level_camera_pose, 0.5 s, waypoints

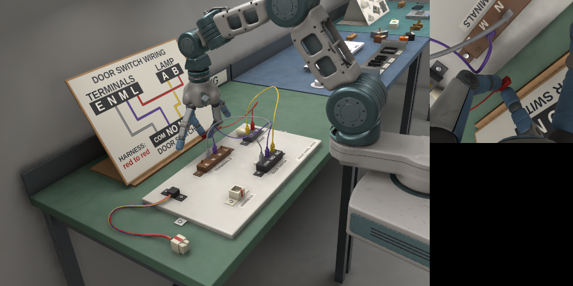R -70 534 1076, 1 100 0, -81 1 58, 6, tips 0 -12 157, 115 0 145, 0 13 157, -115 0 145. Base. Camera 601, -4 47 88, 100 8 0
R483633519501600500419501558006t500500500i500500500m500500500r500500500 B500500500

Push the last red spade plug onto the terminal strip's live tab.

R491634508502600502419501558000t500503499m500497498
